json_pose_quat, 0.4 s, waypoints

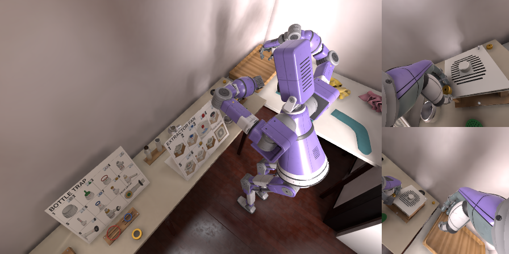R 445 -300 1183, 0 0 -100, 96 30 0, 27, tips 15 26 124, 24 68 125, 6 67 125, -10 40 66. L 448 -64 972, 0 -1 -100, -89 -46 0, 28, tips 15 -26 124, 24 -68 125, 6 -69 126, -10 -40 65. Base. Camera -111 815 2097, 43 -37 -82, -67 -74 -2
{"right": {"position": [0.445, -0.300, 1.183], "rotation": [0.001, -0.593, -0.805, 0.001], "gripper": 0.027, "thumb": [0.015, 0.026, 0.124], "index": [0.024, 0.068, 0.125], "middle": [0.006, 0.067, 0.125], "ring": [-0.010, 0.040, 0.066]}, "left": {"position": [0.448, -0.064, 0.972], "rotation": [0.003, 0.853, -0.522, 0.004], "gripper": 0.028, "thumb": [0.015, -0.026, 0.124], "index": [0.024, -0.068, 0.125], "middle": [0.006, -0.069, 0.126], "ring": [-0.010, -0.040, 0.065]}, "base": [0.000, 0.000, 0.000]}

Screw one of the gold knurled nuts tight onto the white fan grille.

{"right": {"position": [0.444, -0.300, 1.184], "rotation": [0.001, -0.593, -0.805, 0.000], "thumb": [0.015, 0.025, 0.124]}, "left": {"position": [0.447, -0.063, 0.972], "rotation": [0.000, 0.979, -0.205, -0.002], "thumb": [0.015, -0.025, 0.124], "middle": [0.006, -0.068, 0.126]}}
